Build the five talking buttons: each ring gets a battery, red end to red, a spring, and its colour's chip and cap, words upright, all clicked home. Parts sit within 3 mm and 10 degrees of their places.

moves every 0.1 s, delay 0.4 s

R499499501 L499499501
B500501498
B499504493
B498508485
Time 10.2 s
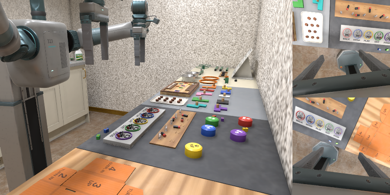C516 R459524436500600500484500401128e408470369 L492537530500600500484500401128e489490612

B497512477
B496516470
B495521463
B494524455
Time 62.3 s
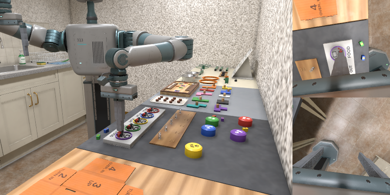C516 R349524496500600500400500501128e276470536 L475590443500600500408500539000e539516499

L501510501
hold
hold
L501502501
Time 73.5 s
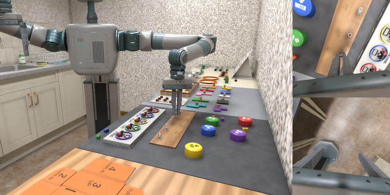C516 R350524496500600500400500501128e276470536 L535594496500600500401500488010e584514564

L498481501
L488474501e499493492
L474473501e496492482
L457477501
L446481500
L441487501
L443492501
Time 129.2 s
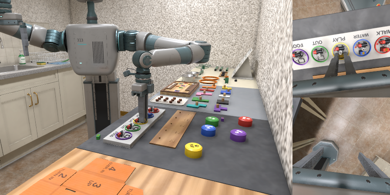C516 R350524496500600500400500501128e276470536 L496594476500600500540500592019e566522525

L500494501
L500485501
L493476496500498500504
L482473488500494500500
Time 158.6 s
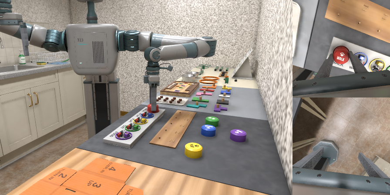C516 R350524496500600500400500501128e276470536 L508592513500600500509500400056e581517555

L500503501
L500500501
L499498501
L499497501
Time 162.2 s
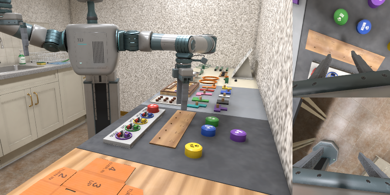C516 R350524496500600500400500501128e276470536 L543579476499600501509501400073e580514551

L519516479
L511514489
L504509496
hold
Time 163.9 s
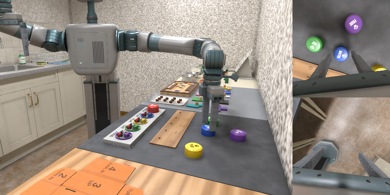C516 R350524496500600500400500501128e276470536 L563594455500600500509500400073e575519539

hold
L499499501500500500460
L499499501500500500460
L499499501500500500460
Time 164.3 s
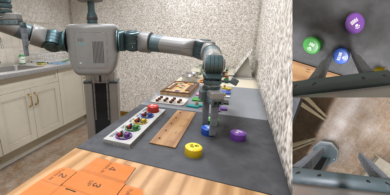C516 R350524496500600500400500501128e276470536 L563597455500600500509500400073e575520539

L499499501500500500490
L499499501500500500490
L499499501500500500490
hold
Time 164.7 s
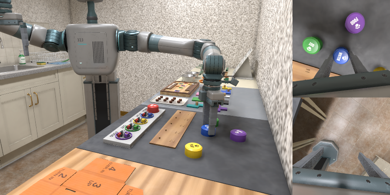C516 R350524496500600500400500501128e276470536 L563597455500600500509500400056e575520539

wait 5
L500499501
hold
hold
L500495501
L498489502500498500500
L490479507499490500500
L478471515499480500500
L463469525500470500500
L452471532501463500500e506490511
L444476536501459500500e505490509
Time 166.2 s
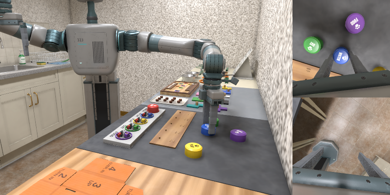C516 R350524496500600500400500501128e276470536 L562595456500600500510500401056e575520539

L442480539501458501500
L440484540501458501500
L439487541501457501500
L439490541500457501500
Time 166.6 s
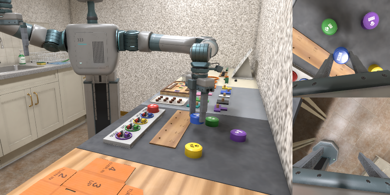C516 R350524497500600500400500501128e276470536 L547584465501600499551499414057e578515545

L439492540500458501500
L442496539501460501500
L445499536501462501500
L453504531501468501500
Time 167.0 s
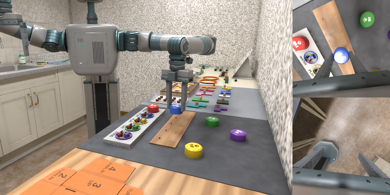C516 R350524496500600500400500501128e276470536 L527580478501600499587499450056e578514546

L462508525501474501500e490504482
L474511518501484501500
L484511511
L493508506
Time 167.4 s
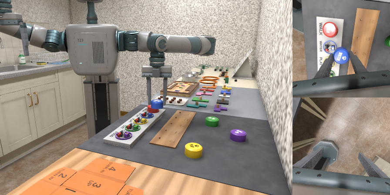C516 R350524496500600500400500501128e276470536 L510579489501600499599499489056e577515543

hold
hold
L500499501
hold
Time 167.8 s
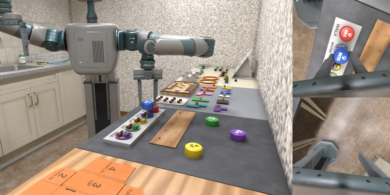C516 R350524496500600500400500501128e275470536 L501583495500600500600500507056e574517538

L499500501
L499506501
L500512501
L500516501
L500516501
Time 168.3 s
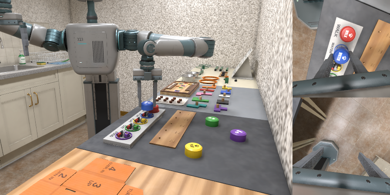C516 R350524496500600500400500501128e275470536 L501583495500600500600500507056e574517538

L500514501
L500512501
L500511501
L499510501
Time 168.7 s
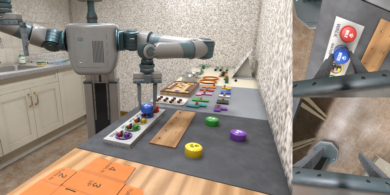C516 R350524496500600500400500501128e275470536 L501588495500600500600500507056e574519538

L499510501
L500511501
L500512501500499500500
hold
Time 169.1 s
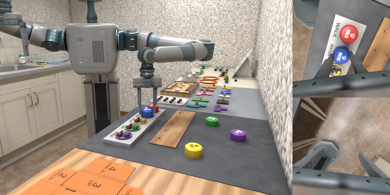C516 R350524496500600500400500501128e275470536 L501592495500600500600500507056e574521538

L500508501
L500504501
L500501501
L500499501
L500498501
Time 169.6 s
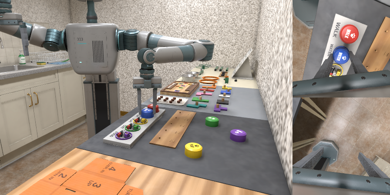C516 R349524497500600500400500501128e275470536 L501592495500600500600500508056e574521538

hold
hold
L499498501500500500510
L499498501500500500509
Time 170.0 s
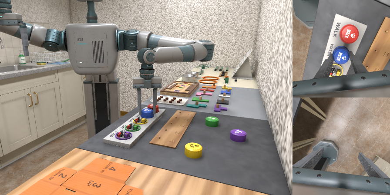C516 R350524496500600500400500501128e276470536 L501592495500600500600500508056e574522538

hold
hold
L500498501
L500489501
L501479499500500500508
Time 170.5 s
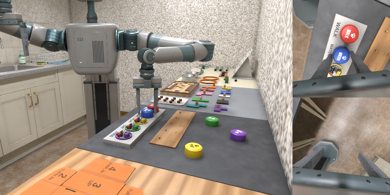C516 R350524496500600500400500501128e275470536 L500592495500600500600500508065e574521538

L506473489
L512473476e498487494
L520477459e496489491
L526482446e493490486
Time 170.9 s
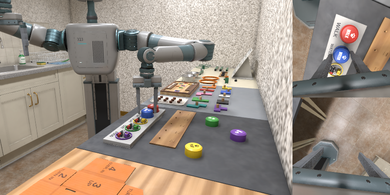C516 R350524496500600500400500501128e275470536 L500590495500600500600500508065e574521538

L530488438
L531492436
L531495436
L531497436
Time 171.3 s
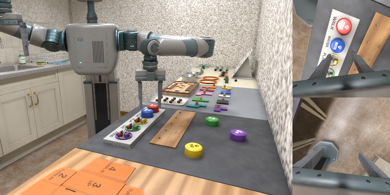C516 R350524496500600500400500501128e276470536 L507581483500600500600500508073e573516536

L531500435
L532502435
L532504435
L531506436
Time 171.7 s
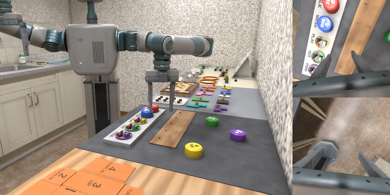C516 R350524496500600500400500501128e276470536 L516579463499600501600501508073e570516530

L529508439
L527511444
L523513453498500498500
L519515462
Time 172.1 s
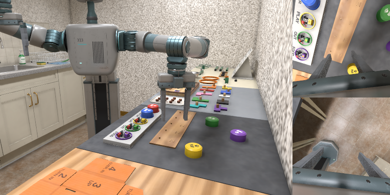C516 R350524496500600500400500501128e276470536 L529580438499600501600501508073e559516517

L513515475
L508514486
L503509494
hold
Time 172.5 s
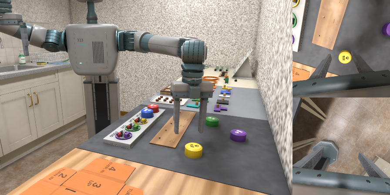C516 R350524496500600500400500501128e276470536 L537584420499600501600501508073e546517505

hold
hold
L500507502
L501514502
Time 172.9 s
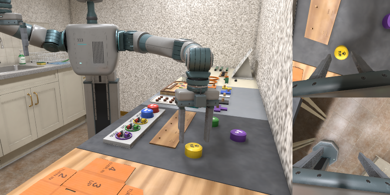C516 R350524496500600500400500501128e275470536 L539588416500600500600500508073e542519502

L501519502
L500518501
L499514501
L499510501
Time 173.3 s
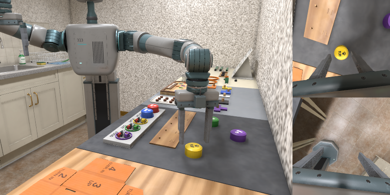C516 R350524496500600500400500501128e275470536 L539590416501600500600499508073e542520502

L499506501
hold
hold
hold
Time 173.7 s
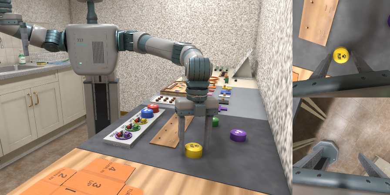C516 R350524496500600500400500501128e275470536 L539596416501600500600499508073e542523502

L500499502500500500460
L500499502500500500460
L500499502500500500460
L500499501500500500490
L500499501500500500490
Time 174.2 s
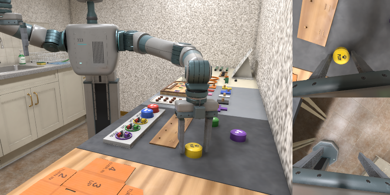C516 R350524496500600500400500501128e275470536 L539597416501600500600499508073e541523502

L500499501500500500490
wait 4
L499494501
L498488503
L492478511500503501500
L484472523500505501500
L474470537500508501500e533486526
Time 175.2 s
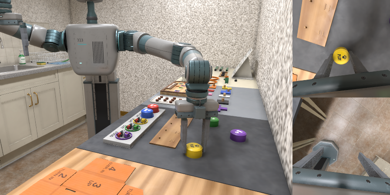C516 R350524496500600500400500501128e276470536 L539597416501600500600499508056e541523501

L466473548500509500500
L460477555500510500500
L457481559501511501500
L456484561502511501500
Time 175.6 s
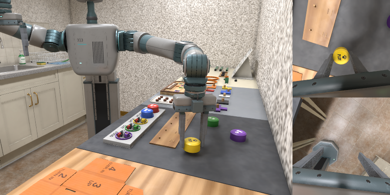C516 R350524496500600500400500501128e275470536 L536590420500600499600500504056e549519507

L455487561502511501500
L455489562501511501500
L455492561501511501500
L457495559501510501500
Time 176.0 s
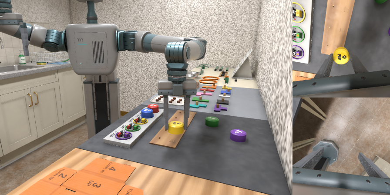C516 R350524497500600500400500501128e275470536 L522582438501600498600499492056e560516517

L459499556502510501500
L465504548502508501500
L471508540501507500500
L480511528e498505498
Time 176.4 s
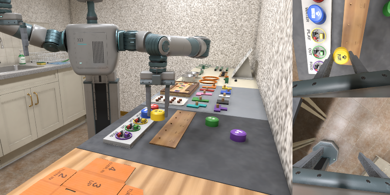C516 R350524496500600500400500501128e275470536 L509579456501600498598499481056e564516522

L488511518e498503498
L495508509
L498504503
hold
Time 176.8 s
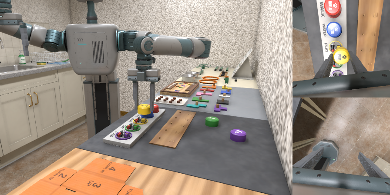C516 R350524496500600500400500501128e276470536 L495581474500600499595499470056e565518523

hold
hold
L500506501
L500512501
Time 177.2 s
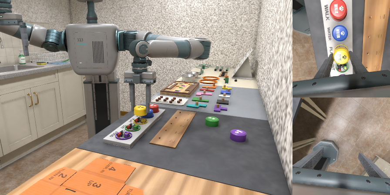C516 R350524496500600500400500501128e276470536 L493583477500600499595499469056e565518523

L500517501
L500516501
L500514501
L499512501
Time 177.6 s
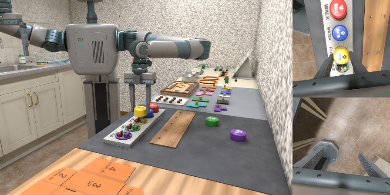C516 R350524496500600500400500501128e276470536 L493585477500600499595499469056e565519523

L500510501
L500509500
L500510501
L500511501
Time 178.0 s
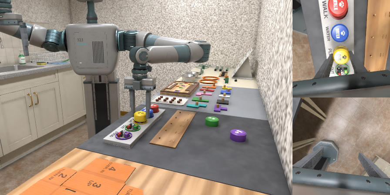C516 R350524496500600500400500501128e276470536 L493591477500600499595500469056e564522524

hold
hold
L500507501
L500504501
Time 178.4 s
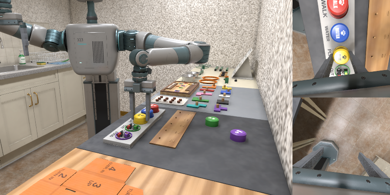C516 R349524497500600500400500501128e275470536 L493593477500600499595499469056e564523524

L500501501
L500498501
hold
L500497501
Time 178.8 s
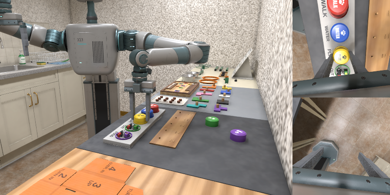C516 R349524497500600500400500501128e276470536 L493593477500600499595499469056e564523524

hold
hold
L500499501
hold
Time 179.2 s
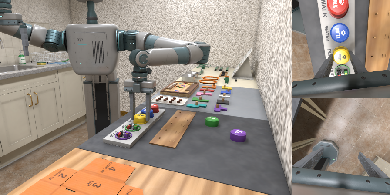C516 R350524496500600500400500501128e276470536 L493593477500600499595499469056e564523524

hold
hold
L500499501500500500510
L500499501500500500509
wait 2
L500497501
L500492502501500501500
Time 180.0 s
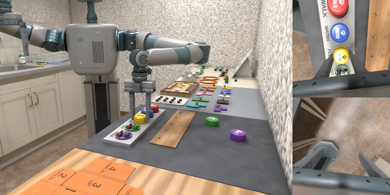C516 R350524496500600500400500501128e276470536 L493593477500600499595499469066e564523524

L500487501
L500484501
L505481501500500500508
L518477502
L536475502
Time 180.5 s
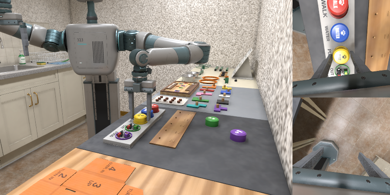C516 R350524496500600500400500501128e275470536 L493591477500600500595500469065e565522524

L555478502
L568484502
L575490502
L577494502
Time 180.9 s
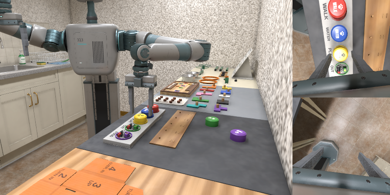C516 R349524496500600500400500501128e275470536 L496585477500600500595500469073e568519527

L577497502
L577500502
L577503503
L575505503e510494528
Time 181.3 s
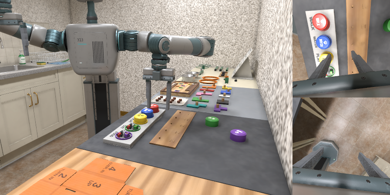C516 R350524497500600500400500501128e275470536 L519579478499600500595501469073e577516544

L571508503
L564510502
L553514502
L540515501
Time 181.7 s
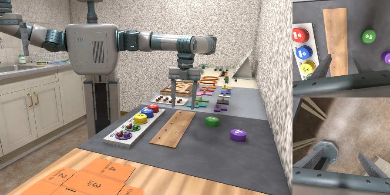C516 R350524496500600500400500501128e275470536 L547580478499600500595501469073e583514558

L526515501
L514512501
hold
hold
